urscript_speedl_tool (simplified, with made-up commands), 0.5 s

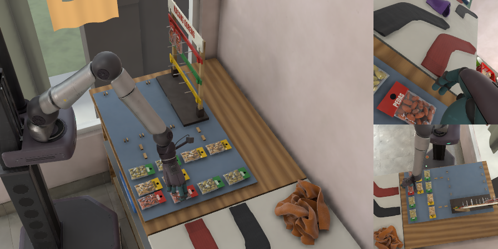R -18 1432 1039, 0 100 0, 40 0 -92, 68, tips 15 5 124, 24 88 126, 7 88 125, -10 40 66, -22 39 60. Base. Camera 1501, 1 72 70, 100 -1 0

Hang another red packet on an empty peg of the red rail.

speedl(in_tool([0.003, -0.002, 0.029, 0.00, 0.00, 0.00]), a=5)
rq_move(96)
set_thumb([-0.001, 0.011, 0.000])
set_index([0.000, -0.007, 0.000])
set_middle([0.000, -0.010, 0.000])
set_ring([0.000, 0.000, 0.000])
set_little([0.000, 0.000, 0.000])
set_base([0.000, 0.000, 0.000])
